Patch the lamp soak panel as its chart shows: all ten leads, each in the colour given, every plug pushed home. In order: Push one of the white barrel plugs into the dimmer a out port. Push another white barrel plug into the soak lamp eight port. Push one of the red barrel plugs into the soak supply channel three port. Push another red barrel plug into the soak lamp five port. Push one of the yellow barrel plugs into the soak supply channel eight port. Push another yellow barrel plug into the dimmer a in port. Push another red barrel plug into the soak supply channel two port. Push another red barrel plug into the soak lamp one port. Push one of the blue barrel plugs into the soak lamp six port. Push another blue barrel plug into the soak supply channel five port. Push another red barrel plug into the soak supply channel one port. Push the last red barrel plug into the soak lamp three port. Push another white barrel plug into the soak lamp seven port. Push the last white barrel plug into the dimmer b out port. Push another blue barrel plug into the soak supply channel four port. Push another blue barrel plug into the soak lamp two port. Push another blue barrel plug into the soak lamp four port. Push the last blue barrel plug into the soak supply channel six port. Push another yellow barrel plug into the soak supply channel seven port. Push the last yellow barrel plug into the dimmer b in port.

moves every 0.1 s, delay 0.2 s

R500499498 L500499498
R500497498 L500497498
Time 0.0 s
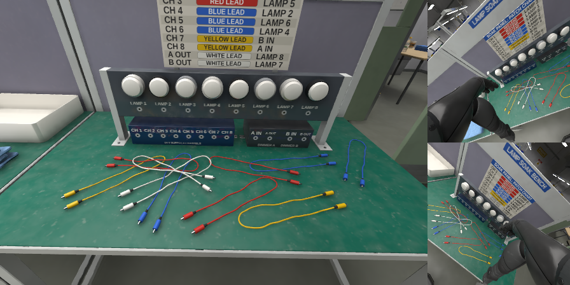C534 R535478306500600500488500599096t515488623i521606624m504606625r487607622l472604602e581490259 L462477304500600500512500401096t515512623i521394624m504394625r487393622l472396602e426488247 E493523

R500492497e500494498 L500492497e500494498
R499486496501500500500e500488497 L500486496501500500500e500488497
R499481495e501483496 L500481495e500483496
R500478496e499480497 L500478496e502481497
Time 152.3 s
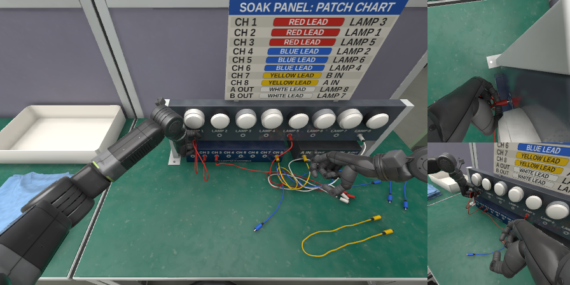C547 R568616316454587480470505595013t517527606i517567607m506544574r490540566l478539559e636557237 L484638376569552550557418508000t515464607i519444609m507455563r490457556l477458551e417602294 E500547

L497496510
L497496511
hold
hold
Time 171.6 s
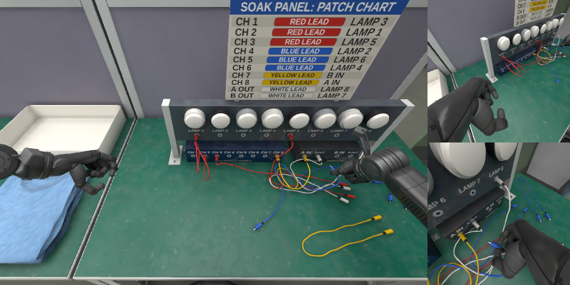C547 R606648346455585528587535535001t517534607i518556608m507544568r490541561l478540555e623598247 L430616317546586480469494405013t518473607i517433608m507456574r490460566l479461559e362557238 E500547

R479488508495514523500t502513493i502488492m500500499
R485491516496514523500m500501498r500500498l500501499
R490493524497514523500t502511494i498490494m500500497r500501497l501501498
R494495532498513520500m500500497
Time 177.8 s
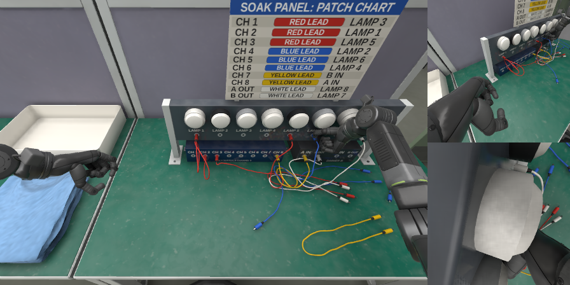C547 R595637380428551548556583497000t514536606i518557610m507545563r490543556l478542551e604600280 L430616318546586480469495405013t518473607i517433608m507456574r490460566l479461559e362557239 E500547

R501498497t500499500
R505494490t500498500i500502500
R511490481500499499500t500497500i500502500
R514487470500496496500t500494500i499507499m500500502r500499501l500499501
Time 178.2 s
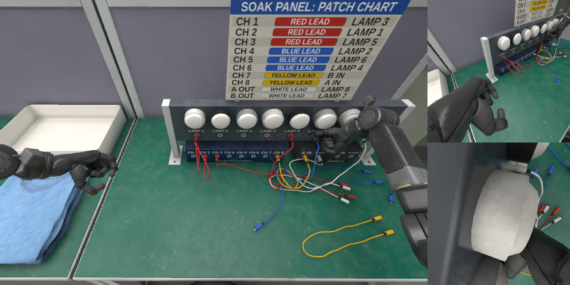C547 R595637378428550548556583497002t514535606i518558610m507545563r490543556l478542551e606600277 L430616317546586480469494405013t518473607i517433608m507456574r490460566l479461559e362557238 E500547

R511486463500491493500t501493500i499509498m500499506r500500503
R499492464500484490500t502496500i499506498m500498507r500499504l501498505
R487500469501478489500i500502499m499499507r500497505l501499503
R479506474502474489500t502500500m499500505r500498506l501499506
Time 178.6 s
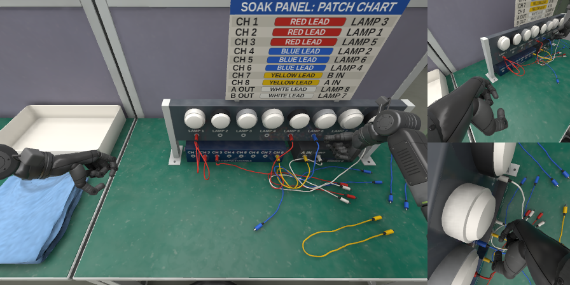C547 R599632365428556542562578502012t515528606i517566608m507544567r490543558l478541552e613600268 L430616317546586480469494405013t518473607i517433608m507456574r490460566l479461559e362557238 E500547

R476508476502473490500m500501504
R476508478503473490500r500500502
R475509478504473491500m500500501r500500502l500500502
R476508478505474491500
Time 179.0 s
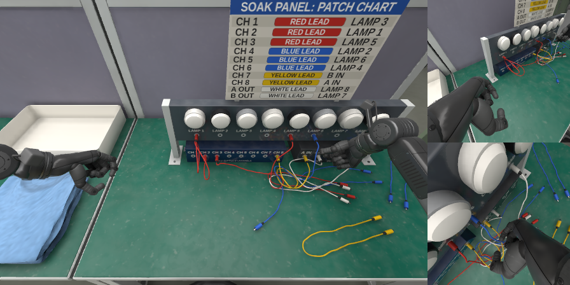C547 R591635354427566517568568528013t517527606i517567608m506544573r490541564l479539558e618599261 L430616317546586480469494405013t518473607i517433608m507456574r490460566l479461559e362557238 E500547

R475508478506474492500
R475508478507474492500
R475509478507474493500
R476509478508474494500
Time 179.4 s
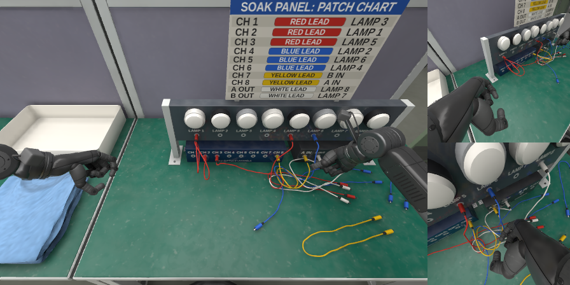C547 R581639344434575496560556557013t517527606i517567608m506544574r490540566l478539560e620599256 L430616317546586480469494405013t518473607i517433608m507456574r490460566l479461559e362557238 E500547

R475509478509474495500
R475508478509474495500e506496488
R475508478510474496500
R475509478510474497500
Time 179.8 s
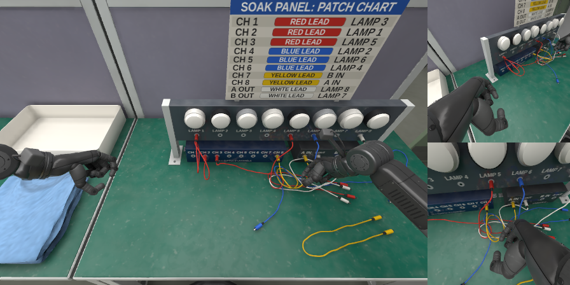C547 R571643335445582483538543582013t517527606i517567608m506544574r490540566l478539560e621599251 L430616317546586480469494405013t518473607i517433608m507456574r490460566l479461559e362557238 E500547

R474509478510474498500
R474508478510474499500
R475508478511474500500
R475509478511474501500
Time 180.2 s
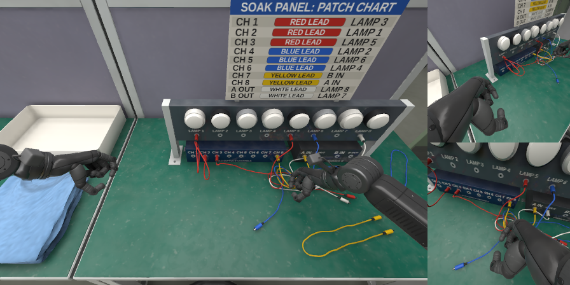C547 R561647325457587477506529596013t517527606i517567608m506544574r490540566l478539560e623598247 L430616317546586480469494405013t518473607i517433608m507456574r490460566l479461559e362557238 E500547

R474510477510474502500
R474510478510474503500
R475513478510474503500
R477519480509476504500
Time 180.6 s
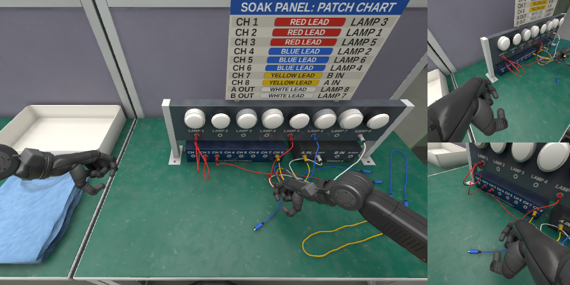C547 R551651316465590475470514594013t517527606i517567608m506544574r490540566l478539560e623599243 L430616317546586480469494405013t518473607i517433608m507456574r490460566l479461559e362557238 E500547

R480525483507479504500
R487526489505486503500
R493523494503493502500
R498514498
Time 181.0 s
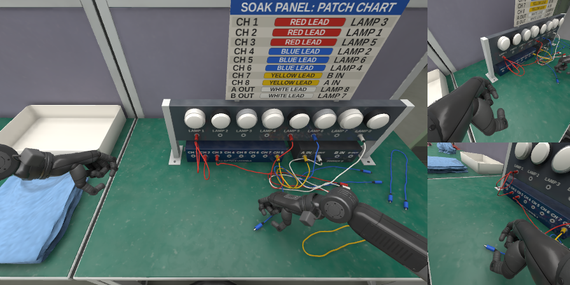C547 R542660308468591475441502581013t517527606i517567608m506544574r490540566l478539560e622602243 L430616317546586480469494405013t518473607i517433608m507456574r490460566l479461559e362557238 E500547

hold
hold
hold
R498509503
R495518506
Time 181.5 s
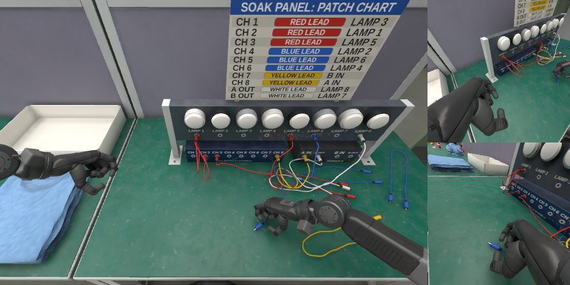C547 R541665307468591475439500579013t517527606i517567608m506544574r490540566l478539560e620604242 L430616317546586480469494405013t518473607i517433608m507456574r490460566l479461559e362557238 E500547

R495520506
R497517505
R499513503
R499509501
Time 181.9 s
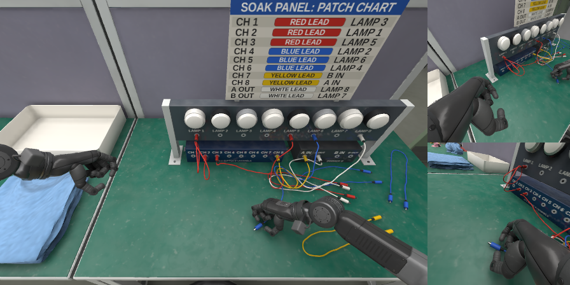C547 R539671309468591475439500579013t517527606i517567608m506543574r490540566l478539560e617608243 L430616317546586480469494405013t518473607i517433608m507456574r490460566l479461559e362557238 E500547

R500505500
Rt500500501
hold
hold
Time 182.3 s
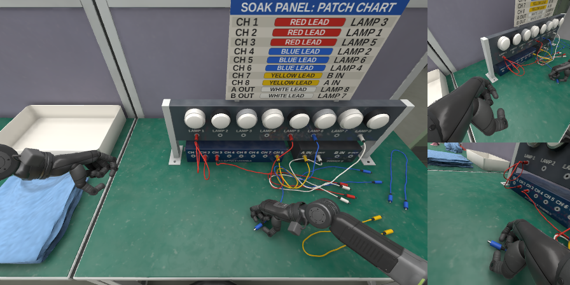C547 R539674310468591476439499579012t518527605i518566607m506543574r490540566l478539560e615610244 L430616317546586480469494405013t518473607i517433608m507456574r490460566l479461559e362557238 E500547

Rt499504501i500496501
hold
Ri500495501
Rt499503500i500495500
Ri501495500
R501503499499500500500t500502500i501495500
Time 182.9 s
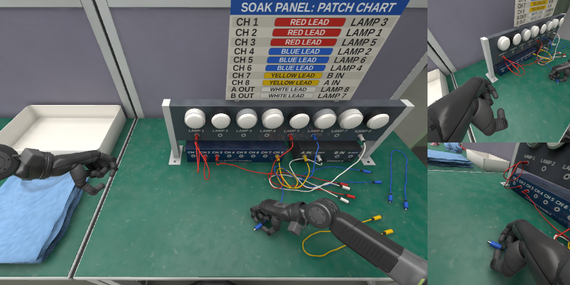C547 R539674310468592476439499579007t518531606i518563608m506543574r490540566l478539560e615610244 L430616317546586480469494405013t518473607i517433608m507456574r490460566l479461559e362557238 E500547

Rt500502501i501495501
Rt500499501i499500500
Rt500506497i501494496m500500499r500500499l501500499
Rt501514492i502488491m500500497r500500497l501500497
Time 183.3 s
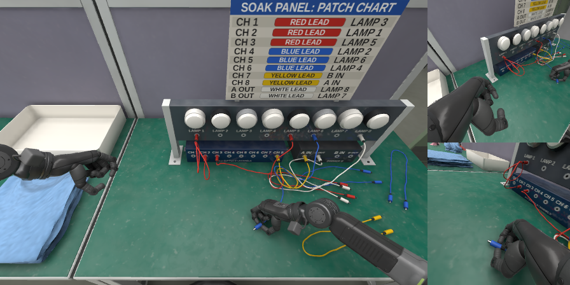C547 R539674310468591476439499579003t518533606i519557608m506543574r490540566l478539560e615610244 L430616317546586480469494405013t518473607i517433608m507456574r490460566l479461559e362557238 E500547

Rt502519489i504483489
Rt502517491m500500497r500500497l501500497
R500499500t502518490i501482489m500500497r500500497l501500497
R501493500500501500500t502518491i503483490m500500497
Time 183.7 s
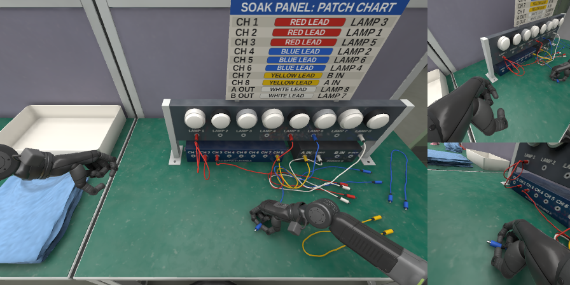C547 R539674310468591475439500579000t518535604i521556606m506543571r490540564l479539557e615610244 L430616317546586480469494405013t518473607i517433608m507456574r490460566l479461559e362557238 E500547

R501485502499503499500t502518490m500500497r500500497l500500498
R500478504498506498500t502514492i503486491m500500497l500500498
R499474508495511497500t502510495i502490494m500500497r500501497l500500498
R497472512492518496500t501507497i501492496m500500497r500501497l500501498
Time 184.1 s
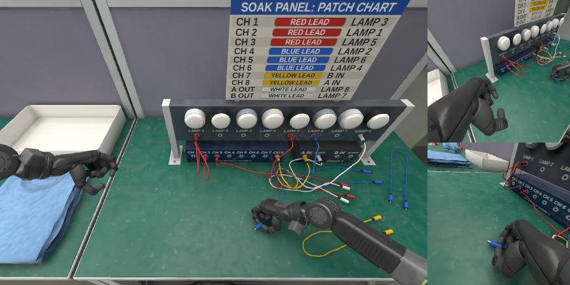C547 R539672310468591475440501580000t518535605i519556607m506543568r490540560l479539554e616609244 L430616317546586480469494405013t518473607i517433608m507456574r490460566l479461559e362557238 E500547

R496474516490523496500t501509496i501491495m500500497
R497479518488526496500t502511494i501489493m500501498r500501498l500501499
R497484517487526496500t502513492i503488492l500501499
R496487517487526497500t502515491i503486491r500502499
